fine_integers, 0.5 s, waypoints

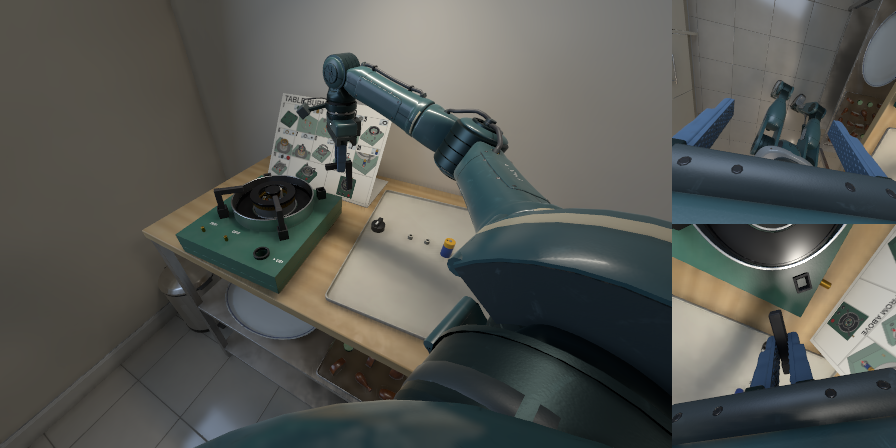R 535 -452 1035, 0 1 -100, 88 -47 -1, 11. L 309 251 1210, 0 0 -100, 34 -94 0, 110. Base. Head -41 40. Camera 94 -56 1335, 58 -50 -64, -65 -76 0
53467,-45170,103521,-26854,-16143,-7,1144,30949,25090,121022,-30913,-5422,-76,11000,0,0,0,-7134,6970

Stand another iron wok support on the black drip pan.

59945,-40523,102662,-26055,-17522,-89,45,30934,25102,121021,-30920,-5424,-67,11000,26,5,-1,-7132,6970
